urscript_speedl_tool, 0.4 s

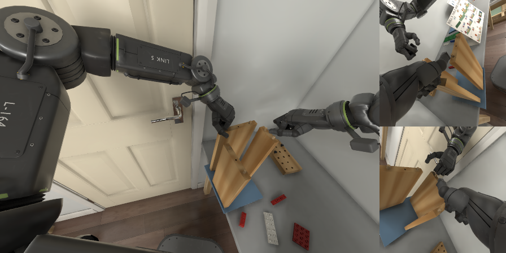R 271 311 246, -1 100 4, -68 -4 73, 0, tips 62 72 57, 17 35 53, 4 50 70, -8 32 49, -17 32 46. L 101 346 306, 3 100 0, -88 2 48, 0, tips 61 -72 58, 17 -35 54, 3 -35 55, -8 -31 49, -18 -31 46. Base. Camera 1398, 0 73 68, 100 0 0

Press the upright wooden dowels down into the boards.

speedl(in_tool([0.001, -0.002, -0.001, 0.00, 0.00, 0.00]), a=5) # right
rq_move(255) # right
set_thumb([0.000, 0.000, 0.000]) # right
set_index([0.000, 0.000, 0.000]) # right
set_middle([0.000, 0.000, 0.000]) # right
set_ring([0.000, 0.000, 0.000]) # right
set_little([0.000, 0.000, 0.000]) # right
speedl(in_tool([0.001, -0.002, -0.028, 0.00, 0.00, 0.00]), a=5) # left
rq_move(255) # left
set_thumb([0.000, 0.000, 0.000]) # left
set_index([0.000, 0.000, 0.000]) # left
set_middle([-0.001, -0.007, 0.005]) # left
set_ring([0.000, 0.000, 0.000]) # left
set_little([0.000, 0.000, 0.000]) # left
set_base([0.000, 0.000, 0.000])
